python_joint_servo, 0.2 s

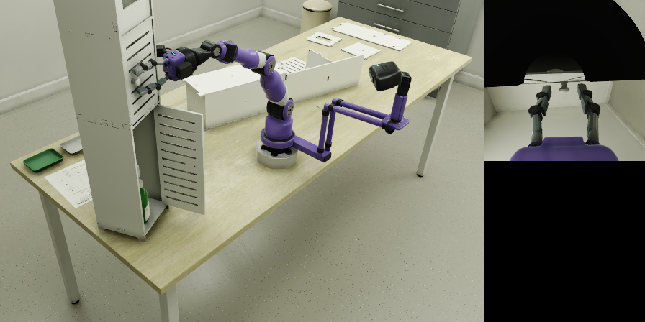R joints -6 25 43 15 28 81, 546 -3 497, 99 -12 -12, -12 -5 -99, 45. Camera 1178 879 1043, -61 -54 -59, -68 74 2
arm.servo_j([-0.105, 0.438, 0.755, 0.259, 0.483, 1.411])
arm.gripper.move(0.045)

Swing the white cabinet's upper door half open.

arm.servo_j([-0.105, 0.431, 0.770, 0.256, 0.469, 1.415])
arm.gripper.move(0.014)
